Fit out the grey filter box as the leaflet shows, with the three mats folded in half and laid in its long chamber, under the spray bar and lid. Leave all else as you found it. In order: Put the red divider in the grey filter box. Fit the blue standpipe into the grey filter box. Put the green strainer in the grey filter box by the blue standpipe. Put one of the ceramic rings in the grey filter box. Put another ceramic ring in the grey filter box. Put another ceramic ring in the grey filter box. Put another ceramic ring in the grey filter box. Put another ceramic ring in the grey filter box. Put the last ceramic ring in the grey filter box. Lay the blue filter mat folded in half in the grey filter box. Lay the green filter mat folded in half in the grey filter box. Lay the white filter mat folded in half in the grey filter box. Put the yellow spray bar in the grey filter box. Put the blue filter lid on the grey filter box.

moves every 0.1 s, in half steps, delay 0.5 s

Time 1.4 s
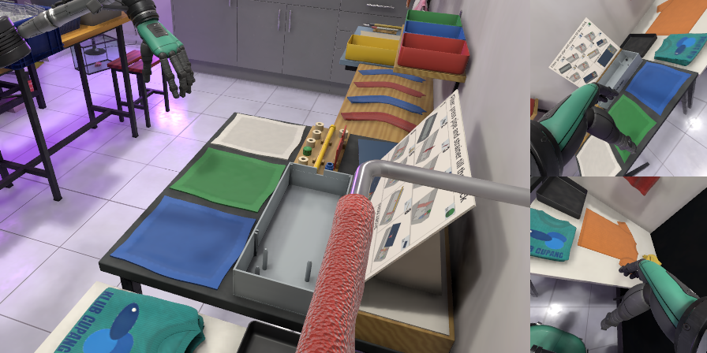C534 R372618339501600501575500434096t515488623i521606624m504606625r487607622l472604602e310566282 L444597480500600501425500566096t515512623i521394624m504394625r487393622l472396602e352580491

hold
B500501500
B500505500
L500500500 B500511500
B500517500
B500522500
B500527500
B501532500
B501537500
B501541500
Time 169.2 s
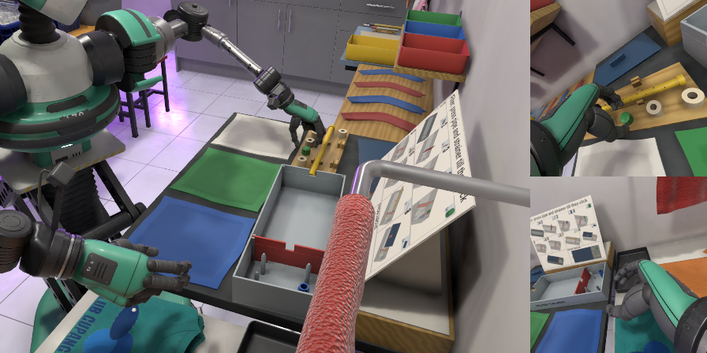C534 R467621366544561566583500445051t515514625i524579626m506579625r490540566l479539560e350558361 L538656523512599500401512506037t515479625i524427626m506427625r490460566l479461559e447587580

L500510500
hold
hold
hold
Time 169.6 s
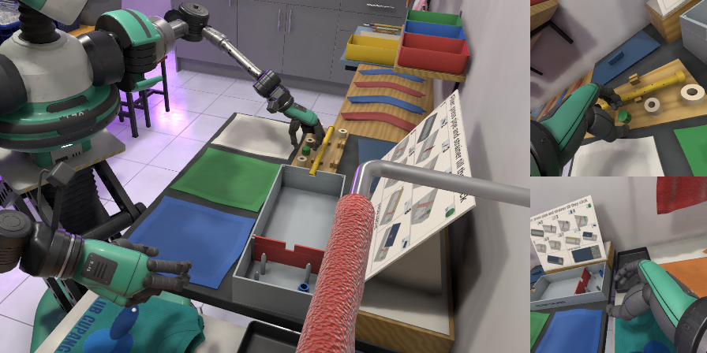C534 R467621366544561566583500445051t515514625i524579626m506579625r490540566l479539560e350558361 L538659523512599500401512506037t515479625i524427626m506427625r490460566l479461559e448587580

Lt500495500i500505500m500504500
Lt500494500i500506500m500505500
Lt500494500i500506500m500505500
Lt500495500i500506500m500505500
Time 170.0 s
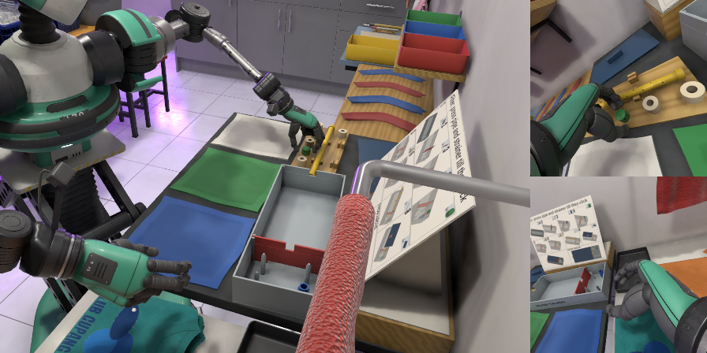C534 R467621366544561566583500445051t515514625i524579626m506579625r490540566l479539560e350558361 L538660523512599500401512506037t515479625i524427626m506427625r490460566l479461559e449587579

Lt500495500i500506500m500505500
Lt500495500i500506500m500505500
Lt500500499i500501500m500505500
Lt501493498i499504499m500502499
Lt502484495i499508497m500505497r500500497l500500498
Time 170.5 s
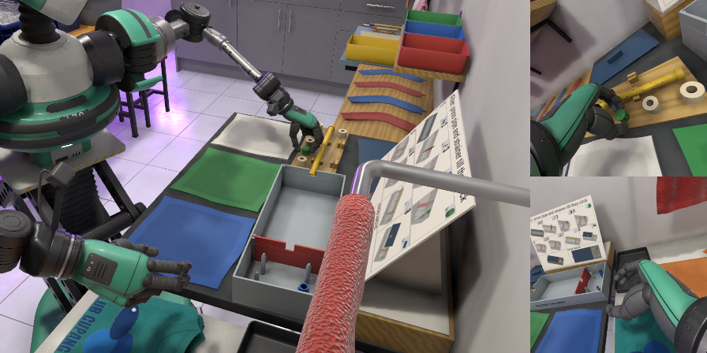C534 R467621366544561566583500445051t515514625i524579626m506579625r490540566l479539560e350558361 L538660523512599500401512506025t515473625i524433626m506432625r490460566l479461559e449587579

Lt502478494i499510497m500507497
Lt502480494m500507497r500500497l501500497
Lt502480494i498510497m499508497r500500497
Lr500500497l501499498
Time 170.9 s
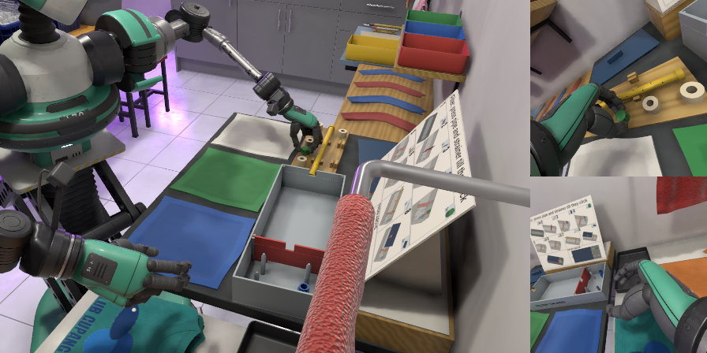C534 R467621366544561566583500445051t515514625i524579626m506579625r490540566l479539560e350558361 L538660523512599500401512506020t515472625i524437626m506437626r490460566l479461559e449587579

Lt502480493i498511496r500500497l500500498
Lm500509496r500500497l500500498
Ll500500498
Lt503479493i497511496r500499498l500499498
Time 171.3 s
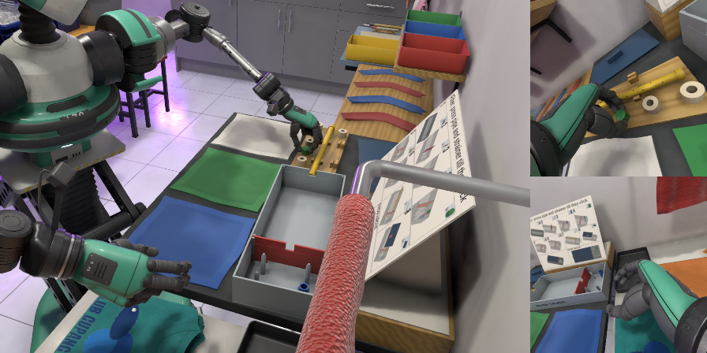C534 R467621366544561566583500445051t515514625i524579626m506579625r490540566l479539560e350558361 L538660523512599500401512506017t515469624i525437626m506436625r490460562l479461556e449587579

Ll500499498
hold
Li498512496r499499499l500499499
hold
